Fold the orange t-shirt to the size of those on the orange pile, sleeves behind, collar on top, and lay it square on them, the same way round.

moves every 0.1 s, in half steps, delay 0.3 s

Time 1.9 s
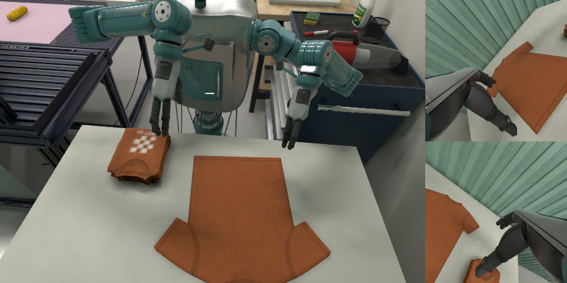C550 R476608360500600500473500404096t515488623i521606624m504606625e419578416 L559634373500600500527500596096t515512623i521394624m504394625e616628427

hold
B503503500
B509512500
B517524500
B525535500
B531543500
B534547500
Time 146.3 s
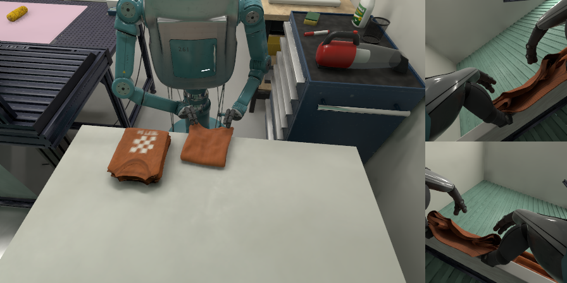C550 R484685423536515408497402483058t515510624i521582625m504584625e403669468 L516685419472517405503598517074t515496624i521396625m504416625e564675525

R502502502t500504500i500495500m500495500 Lt500496500m500505500
R500502502t500504500i500495500m500495500 L500502500t500496500m500505500
Rt500504500i500495500m500495500e503498494 L500502498t500496500m500505500
R500502502t500504500i500495500m500495500 L500502498t500496500m500505500
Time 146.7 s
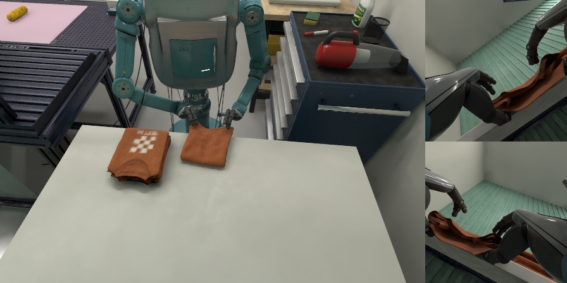C550 R484685423536515408497402483047t515515624i521576625m504578625e404669468 L516685419472517405503598517066t515491624i521396625m504422625e564675525

Rt500504500i500495500m500495500 L500502498t500497500m500505500
Rt500504500i500495500m500495500 Lt500497500m500505500
R500500502t500504500i500495500m500495500 L500502498t500497500m500505500
R500502502t500504500i500495500m500495500 Lt500497500m500505500
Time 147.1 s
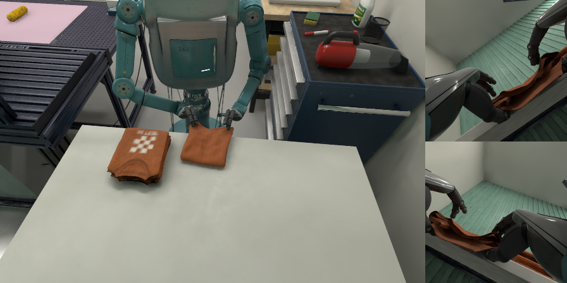C550 R484685423536515408497401483036t515520624i521570625m504572625e404669467 L516686419472517405503598517059t515487624i521396625m504429625e563675525

Rt500504500i500495500m500495500 Lt500497500m500505500
Rt500504500i500495500m500495500 L498500498t500497500m500505500
Rt500505500i500495500m500495500 Lt500497500m500505500
Rt500505500i500495500m500495500 L500502498t500497500m500505500
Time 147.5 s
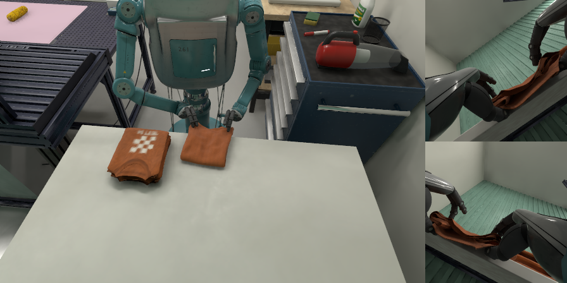C550 R484686424536515408497402483026t515524624i521564625m504566625e404669468 L516686418472517405503598517053t515483624i521396625m505435626e563675525

Rt500505500i500495500m500495500 Lt500497500m500505500
Rt500505500i500495500m500495500 Lt500497500m500506500
Rt500505500i500494500m500494500 Lt500497500m500506500
Rt500505500i500494500m500494500 Lt500497500m500506499
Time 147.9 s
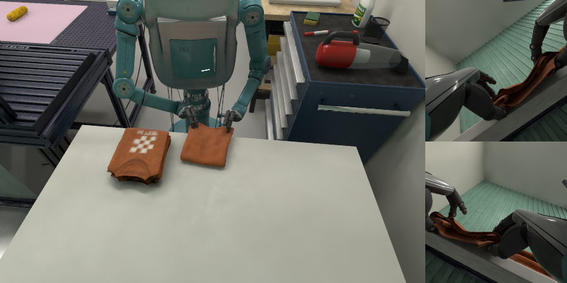C550 R484686424536515408497402483015t516529624i521558626m504560626e404669468 L516686418472517405503598517047t515480624i521396625m505441626e563675524

Rt499506500i500493499m500494499 Lt500497500m500506499
R500502500t499507499i500493498m500493499 Lt500497500m500506499
Rt500503499m500493499 Lt500497500m500505500
Rt500506499i500496499m500495499 Lt500496500m500505499
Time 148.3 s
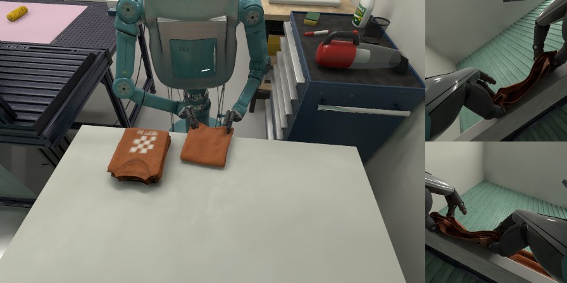C550 R484686424536515408497402483007t516532625i521553626m504555626e404669468 L516686418472517405503598517040t515477624i521396625m505447626e563675524

Rt501514496i499492497m500496497
Rt501522493i498488495m501494495 Lt500496500
Rt502527490i498484493m501491494 Lt500496500m500503499
Rt502526491 Lt500495500
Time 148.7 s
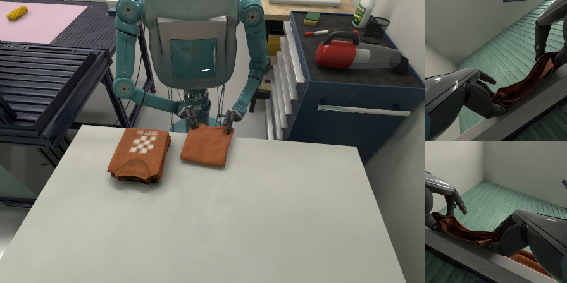C550 R484686424536515408497401483005t515531626i522551626m504552627e404669468 L516686418472517405503599517036t515474625i521396625m504450627e563675524

Rm500491496
Lt500495499
Lt500495499
hold
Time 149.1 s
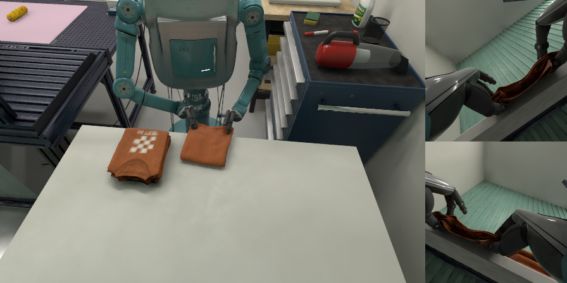C550 R484686424536515408497402483003t513532625i517550625m504552626e404669468 L516686418472517405503599517033t515471625i521396625m504449627e563675524

Lt500496500
hold
Lt500496500
Lt500494499
hold
Lt500494499
Lt500497499i500504501m500506497
Lt501489496i500509502m501509495
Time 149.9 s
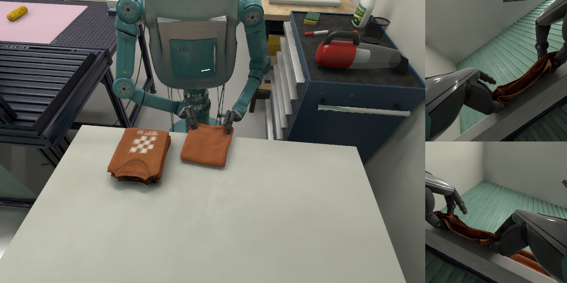C550 R484686424536515408497402483003t513532625i517550625m504552626e404669468 L516686418472517405503599517031t515468625i521396625m504449628e563675524

Lt502482493i500514503m501511494
Lt502480492i500513502m501512493
hold
Lm502513494
Lt500488495
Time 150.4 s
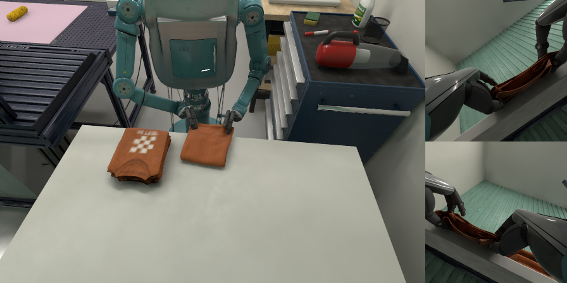C550 R484686424536515408497401483003t513532625i517550625m504552626e404669468 L516686418472517405503599517020t516462623i521407627m504447628e563675524

hold
hold
hold
hold
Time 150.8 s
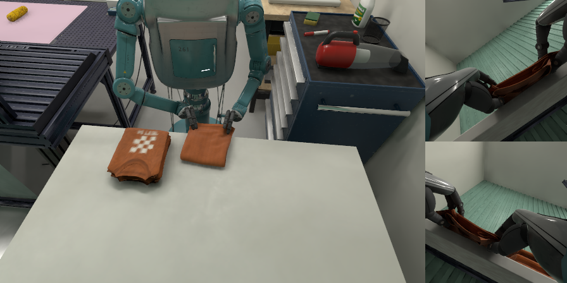C550 R484686424536515408497401483003t513532625i517550625m504552626e404669468 L516686418472517405503599517013t518458622i521413628m504446628e563675524

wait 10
L498502500502502500500t499491497i500502501m499512494
Lt498501500i500509500m499501497
Lt497513502i500516498m500491497
L500500498t497517502m501487499
Lt497517502i501509498m501486498
Lt499509501m500491499
Lt500502500m500497499
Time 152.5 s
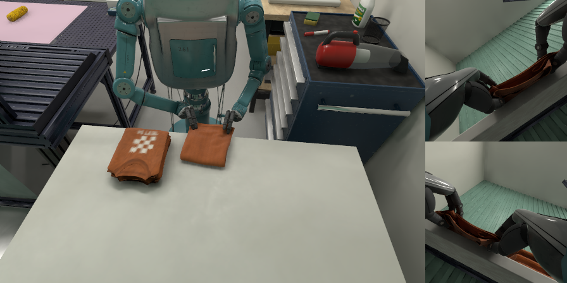C550 R484686424536515408497401483003t513532625i517550625m504552626e404669468 L516686418472518406503598517012t518459622i521419628m503444628e563675524

hold
Lt500499500
hold
hold
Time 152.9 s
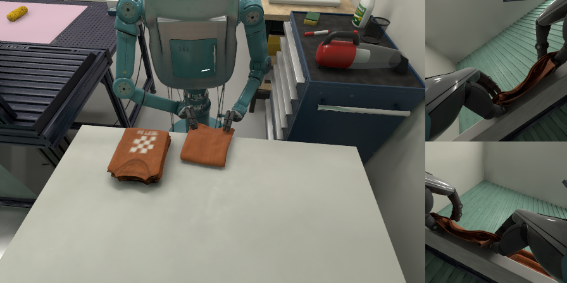C550 R484686424536515408497401483003t513532625i517550625m504552626e404669468 L516686418472518406503598517030t515476624i522431626m504431625e564675524

Lt500499500i500502500
Lt500495500i500506500m500505500
L500500502500498502500t500495500i500506500
Lt500495500i500507500m500505500
Lt500495500i500507500m500505500
Lt500496500i500507500m500505500
Lt500495500i500507500m500505500
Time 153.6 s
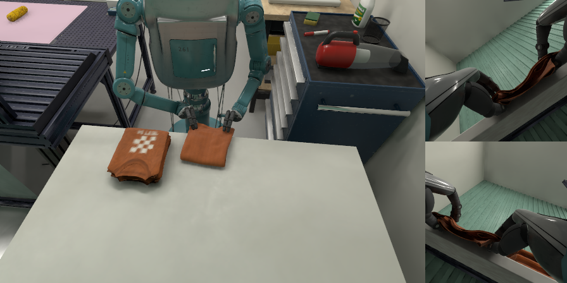C550 R484686424536515408497402483003t513532625i517550625m504552626e404669468 L516686418472517406502598517021t515471625i522437626m504435625e563675524

Lt500495500i499507500m500505500
Lt500495500i499508499m500505500
Lt500494500i500509498m500506500
Lt500493499m500506499
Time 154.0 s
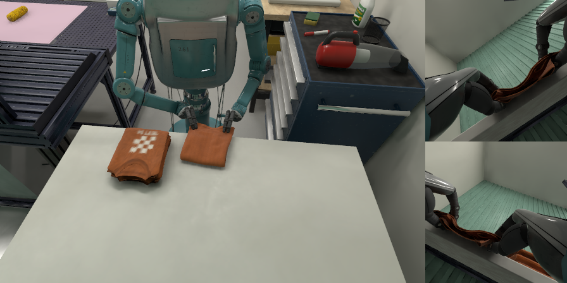C550 R484686424536515408497401483003t513532625i517550625m504552626e404669468 L516686418472517405502598517009t515467625i522444626m504441626e563675524

Lt500497499i500505499m500507499
Lm500507499
Lm500507499
Lt500490497i499506498m500503498
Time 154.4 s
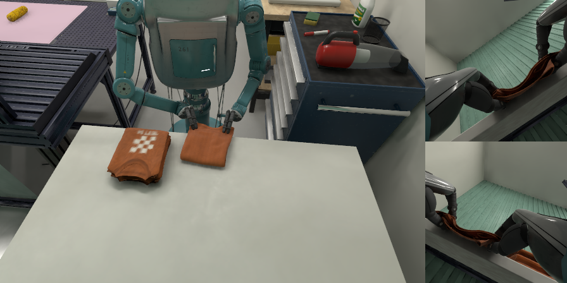C550 R484686424536515408497401483003t513532625i517550625m504552626e404669468 L516686418472517405502598517005t515466626i522447626m504445626e563675525

Lt501482495i498510496m500505497
Lt502475492i498514494m501507495
Lt502473491i498516493m501508495
hold
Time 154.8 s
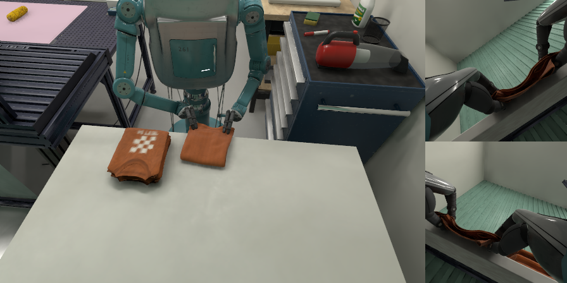C550 R484686424536515408497401483003t513532625i517550625m504552626e404669468 L516686418472517405502598517005t515468626i522449626m504448627e563675525

hold
hold
hold
hold
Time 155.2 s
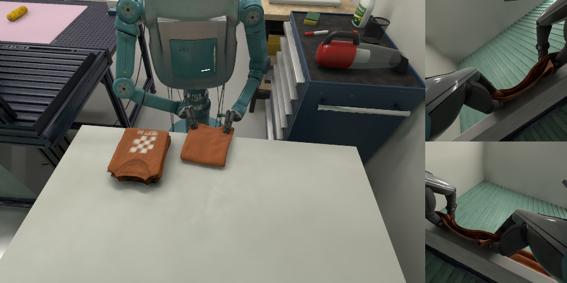C550 R484686424536515408497401483003t513532625i517550625m504552626e404669468 L516686418472517405502598517003t514467626i518450625m505448626e563675524

Le480504511
Le461506520
L500500500e450508525
Le448506523
Le447506518
Le445504516
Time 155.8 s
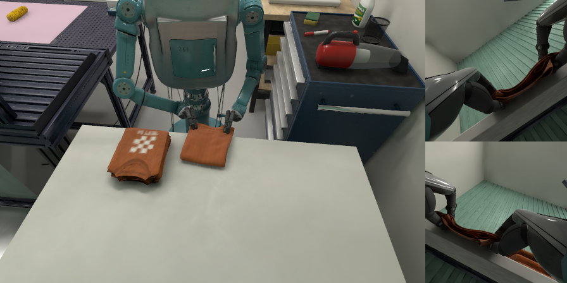C550 R484686424536515408497401483003t513532625i517550625m504552626e404669468 L516686418472517405502598517003t514467626i518450625m505448626e559676527

Le448502512
R500496498 L500498500
R500492498502500500500 L500494500502500498500
R500488498502500498500 L500490498
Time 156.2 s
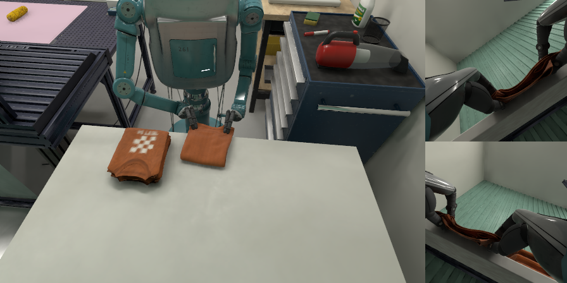C550 R484686424536515408497402483003t513532625i517550625m504552626e404669468 L516686418472517406502598517003t514467626i518450625m505448626e548677531

R500484500504500499500 L500486500502500498500
R500480500504500499500 L500480500504500499500
R500474498506500499500 L500474500506500499500
R499470496510500498500 L499470496510498498500
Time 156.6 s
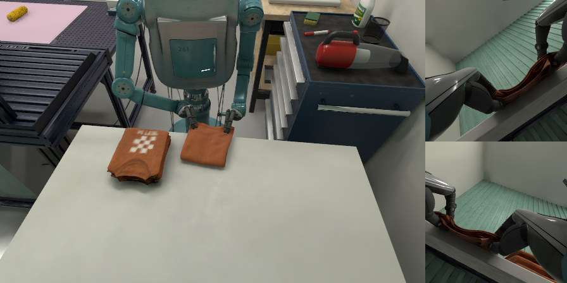C550 R484684423536516408497402482003t513532625i517550625m504551626e403669467 L516685418472519406503598519003t514467626i518450625m505448626e545677532

R497466491513498496500 L499466492512498498500
R496464483517498496500 L498462486517498496500
R495462477519498497500 L497462481519498497500
R494460473521498497500e479478479 L495460477521498497500
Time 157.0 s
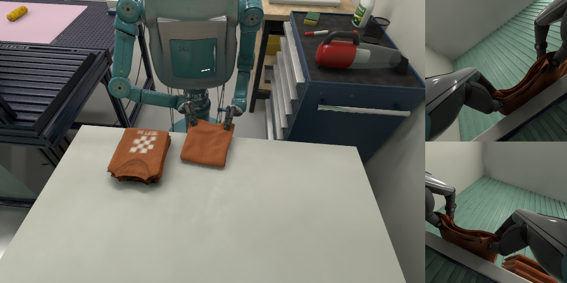C550 R484679423536522409496403475003t513532625i517550625m504551626e401667467 L516679417473525407505597525003t514467626i518450625m505448626e546676535

R494460471521498497500 L494458473521498497500
R494458471521498497500 L494456473521498497500
R496456473521498497500 L496456475521498497500
R494454473519496497500 L495454477521496497500
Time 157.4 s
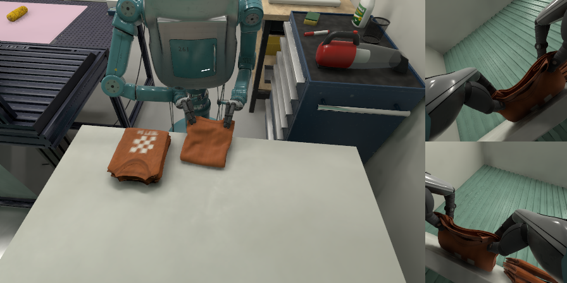C550 R483672419538532413494407464003t513532625i517549625m504551626e396664464 L516673414475537410506593536003t514467626i518450625m505448625e547676535

R494454471519496497500 L495452477521496497500
R492452471521496497500e486468472 L493450477521496497500e503508442
R494450471521496497500 L493452477521496497500e511506429
R494452471521496497500 L496452475521496497500e514504419
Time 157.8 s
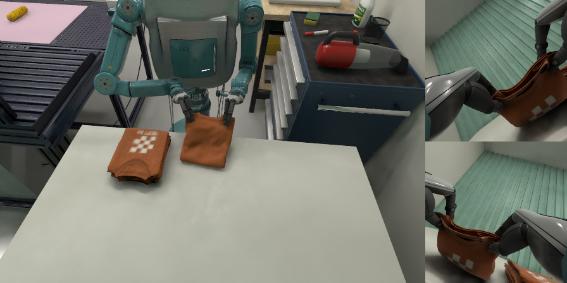C550 R482662412541545420493415449003t513532626i517549625m504551626e392659460 L514663408478552417507585552003t513468626i518451625m505448625e548677528

R494454471521496497500 L496452475521496497500e515498409
R492454471518498499500 L493452477518496499500e514492405
R490454472516498498500 L493454477516496498500e514486403
R490454472516496498500 L491454476516496498500e513478401
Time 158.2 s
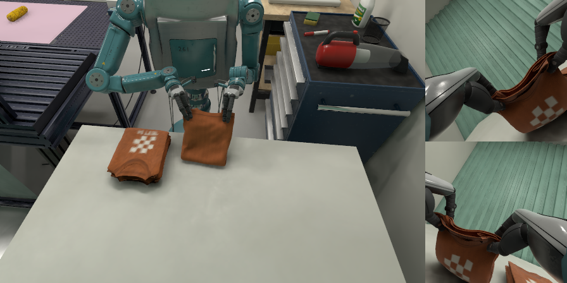C550 R481653407544555429493424436003t513532626i517549625m504551626e389652454 L513653403482564426507576564003t513468626i518451625m505449625e550679513

R490454472516496498500 L492454474516496498500e511470400
R492452473516496498500 L491454476518496499500e508462402
R492454474516496498500 L493454479518498499500t504472490e508456404
R491454476516496498500 L493454481516498498500e507452410
